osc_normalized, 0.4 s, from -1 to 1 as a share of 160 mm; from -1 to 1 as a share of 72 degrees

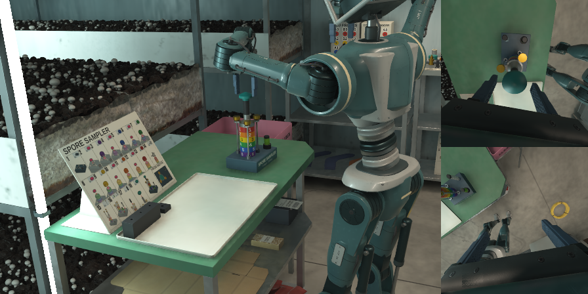R 354 -325 1315, 0 0 -100, 0 -100 0, 110. L 512 61 1158, 0 0 -100, -99 -10 0, 70. Base. Camera -866 1485 1653, 69 -64 -34, -69 -72 -6

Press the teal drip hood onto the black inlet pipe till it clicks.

[0.000, 0.000, 0.000, 0.000, 0.000, 0.000, -1.00, -0.228, -0.129, 0.273, 0.000, 0.001, 0.000, -0.61, 0.000, 0.000, 0.000]
